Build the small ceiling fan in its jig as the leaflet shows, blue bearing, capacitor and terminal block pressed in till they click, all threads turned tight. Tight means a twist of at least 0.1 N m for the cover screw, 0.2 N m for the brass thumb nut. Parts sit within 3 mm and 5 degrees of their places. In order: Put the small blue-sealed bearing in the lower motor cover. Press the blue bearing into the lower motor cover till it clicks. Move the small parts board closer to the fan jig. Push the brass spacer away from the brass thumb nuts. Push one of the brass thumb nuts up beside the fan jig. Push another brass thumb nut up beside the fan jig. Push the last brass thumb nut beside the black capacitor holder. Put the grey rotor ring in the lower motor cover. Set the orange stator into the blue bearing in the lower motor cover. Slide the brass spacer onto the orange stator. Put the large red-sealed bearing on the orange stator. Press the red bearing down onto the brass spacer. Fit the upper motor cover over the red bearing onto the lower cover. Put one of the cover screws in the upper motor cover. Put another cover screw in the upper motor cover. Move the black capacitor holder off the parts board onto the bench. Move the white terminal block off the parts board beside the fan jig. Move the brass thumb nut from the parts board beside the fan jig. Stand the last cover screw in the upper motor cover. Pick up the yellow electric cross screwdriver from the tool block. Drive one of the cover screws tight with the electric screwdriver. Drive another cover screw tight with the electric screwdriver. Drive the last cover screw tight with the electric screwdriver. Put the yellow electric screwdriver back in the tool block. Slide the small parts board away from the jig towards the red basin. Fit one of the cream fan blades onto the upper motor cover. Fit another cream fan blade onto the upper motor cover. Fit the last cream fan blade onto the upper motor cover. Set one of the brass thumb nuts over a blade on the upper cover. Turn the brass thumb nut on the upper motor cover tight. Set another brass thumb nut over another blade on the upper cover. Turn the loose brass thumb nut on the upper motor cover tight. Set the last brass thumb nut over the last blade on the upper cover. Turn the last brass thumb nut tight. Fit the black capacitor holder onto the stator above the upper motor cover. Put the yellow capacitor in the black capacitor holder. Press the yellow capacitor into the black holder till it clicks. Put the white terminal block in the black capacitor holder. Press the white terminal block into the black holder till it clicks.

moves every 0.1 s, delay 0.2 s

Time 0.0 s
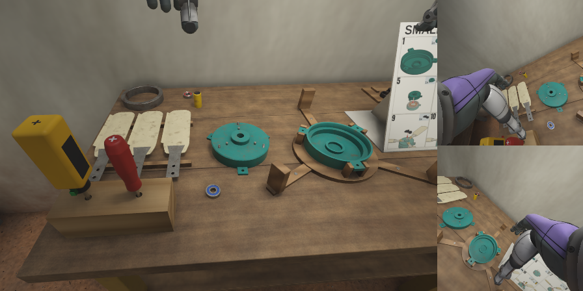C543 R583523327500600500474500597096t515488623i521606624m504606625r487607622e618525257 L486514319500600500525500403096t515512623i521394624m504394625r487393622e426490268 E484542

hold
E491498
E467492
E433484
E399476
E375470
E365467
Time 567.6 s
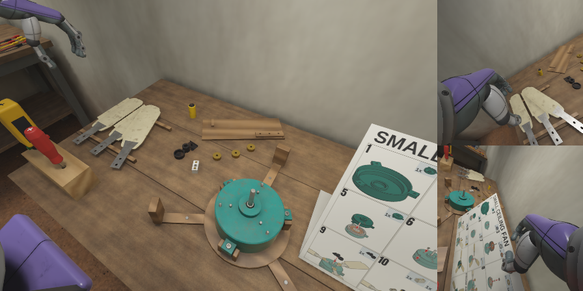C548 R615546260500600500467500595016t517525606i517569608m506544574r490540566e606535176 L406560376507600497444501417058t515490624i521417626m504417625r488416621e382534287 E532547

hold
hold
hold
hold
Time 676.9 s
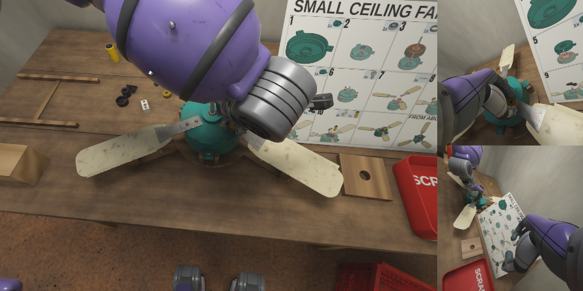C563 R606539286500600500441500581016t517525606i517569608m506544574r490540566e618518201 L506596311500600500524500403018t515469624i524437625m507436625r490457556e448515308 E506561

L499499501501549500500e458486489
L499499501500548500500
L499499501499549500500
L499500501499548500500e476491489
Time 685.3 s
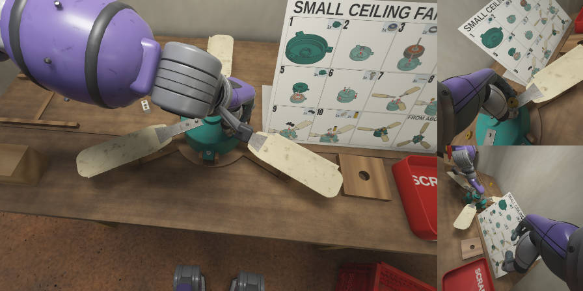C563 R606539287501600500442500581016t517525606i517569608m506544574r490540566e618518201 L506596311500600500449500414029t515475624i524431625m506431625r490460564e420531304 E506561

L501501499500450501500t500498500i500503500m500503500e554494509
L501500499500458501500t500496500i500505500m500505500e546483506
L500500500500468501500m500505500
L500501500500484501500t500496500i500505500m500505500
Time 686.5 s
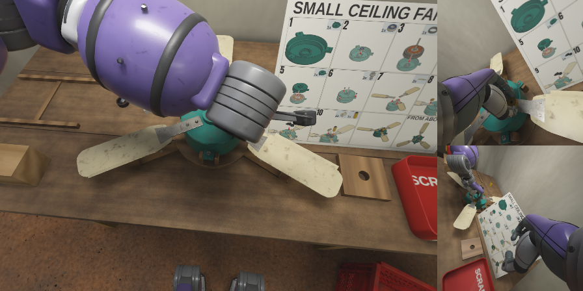C563 R606540287501600500442500581016t517525606i517569608m506544574r490540566e618518201 L506597311500600500495500400018t516470624i524437625m506437625r490460563e435529308 E506561

L499500500499552500500r500500497
L499501499499550500500e480474489
L499501499499548500500r500499497
L500500499499537499500
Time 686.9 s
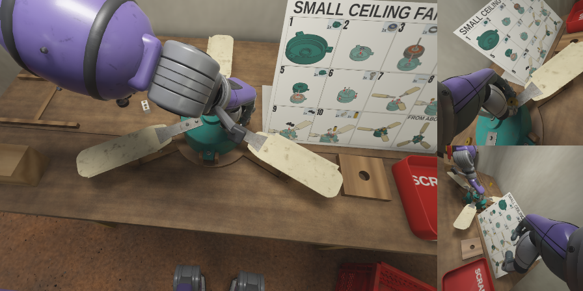C563 R606539286501600500442500581016t517525606i517569608m506544574r490540566e618518201 L506596311499600500429500430017t516469624i524437626m506437625r490460560e418521303 E506561

L500500500499524499500
L499501500499518500500t501483495r500499498
L500501500499517501500e515481501
L500501500500516501500
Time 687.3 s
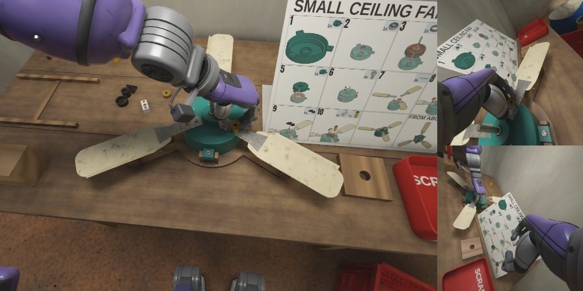C563 R606539286501600500441500581016t517525606i517569608m506544574r490540566e618518201 L505596311501600501403501477017t515469624i524437626m506437625r490459557e418508301 E506561

L500501500500518501500
L499501500500524500500
L499500500499526500500
L499500500499518500500
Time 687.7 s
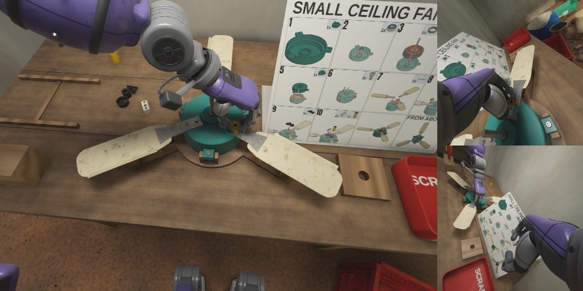C563 R606540287501600500441500581016t517525606i517569608m506544574r490540566e618518201 L506597312500600500400500501017t515470624i524438625m506438625r490458556e420509302 E506561

hold
hold
Lt502483495r500499500
L500499499501498500500t501492498i499505499m500504499
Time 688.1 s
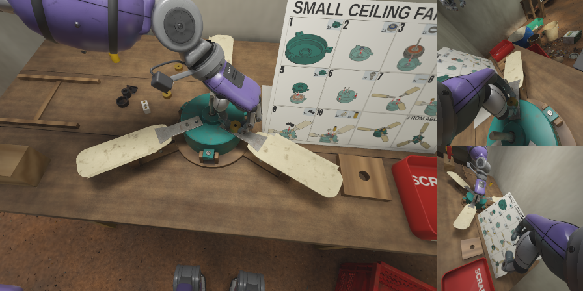C563 R606539287501600500442500581016t517525606i517569608m506544574r490540566e618518201 L505596312500600499403500526017t515470624i524438626m506437625r490458556e417520303 E506561

L500499499501494500500t500501500i500499500m500500501r500501500
L499499500500483500500m500499500r500501500
L500500500500474500500t500501500i500498500m500498500e515456497
L500500500501475500500t500502500i500498500m500498499
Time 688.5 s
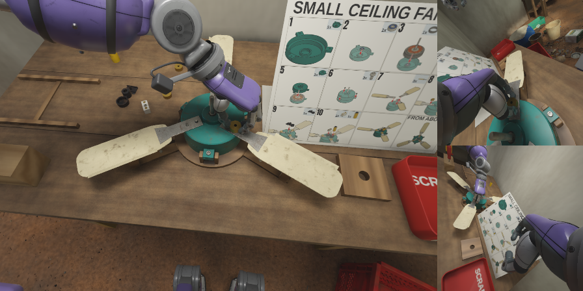C563 R606539287501600500442500581016t517525606i517569608m506544574r490540566e618518201 L506596312500600500402500522019t515471624i525437626m506437626r490457556e417519303 E506561

L499499501501481500500t500503500i500497500m500498499e528456496
L499500499499486500500t501504500i499495499m500496499r500501504
L500500498499486500500t501502500i499496500r500502506
L500500499500486500500i499498500r500502506
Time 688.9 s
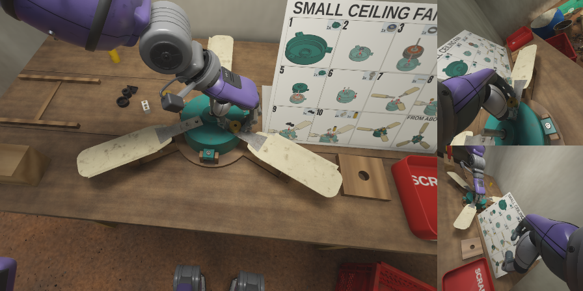C563 R606540287501600500442500581016t517525606i517569608m506544574r490540566e618518201 L505596312500600501400500491024t514473624i525434626m506434625r490458556e424501301 E506561

L500499501500486500500r500501506
L500499501500486500500m501500500
L501500501500486500500r500499503
L500501500500477500500
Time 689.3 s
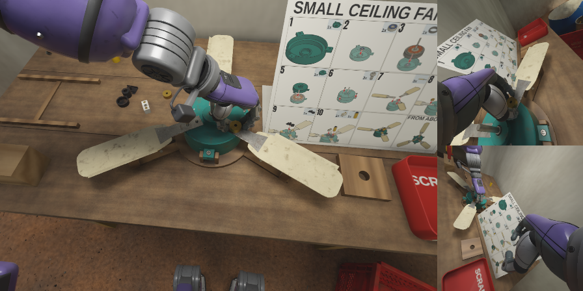C563 R606539287501600500441500581016t517525606i517569608m506544574r490540566e618518201 L505596311500600500404500472030t515475624i524430626m506430625r490460563e420507301 E506561

L500500500500461500500e501530505
Re500501500 L501500500501448500500e517528511
L502499500501444499500e534521515
L501501499501448500500t500496500i500506500m500504500
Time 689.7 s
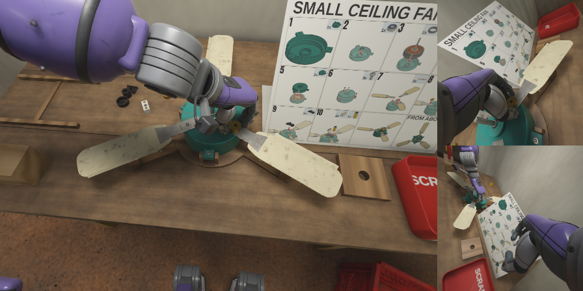C563 R606540287501600500441500581016t517525606i517569608m506544574r490540566e618518201 L505597311499600499420499439030t515475624i524430626m507430625r490459566e417518303 E506561

L501498500501456500500
L500501499500470501500t500496500i500506499m500504500e531509507
L500502499500488501500t500496500i500504499m500504500
L500502499500506501500t500501500i500501500m500502500
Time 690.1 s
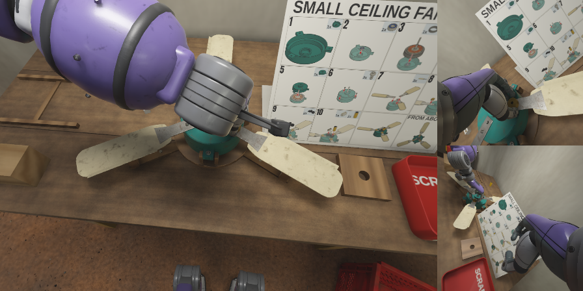C563 R606539287501600500442500581016t517525606i517569608m506544574r490540566e618518201 L506596312501600500480500402024t515473624i524435626m507433625r490459566e431526307 E506561

L499502499500521500500t501494498i499504499m499502499
L499502500499534500500t501487496i499507498m499504498r500500497e469489492
L499501500499545501500t501486496i499508498m500505498
L499500500500552501500t500486496i499509497m500506498r500500497e464480486
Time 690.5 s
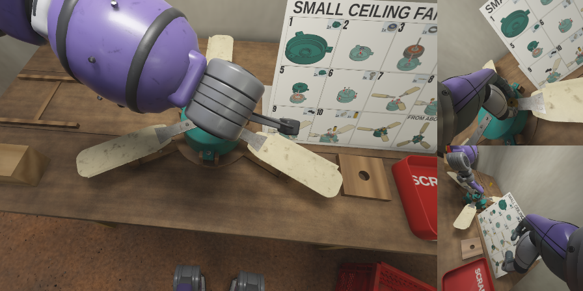C563 R606539287501600500441500581016t517525606i517569608m506544574r490540566e618518201 L506596311500600500478501402021t515471624i524436626m506436625r490459566e431526307 E506561

L499501500500555500500t500484495i498510497r500500497
L499500500499546499500m500507498
L500500500499530499500r500500497e499477496
Re500498500 L500500500500519499500m500507497r500499497
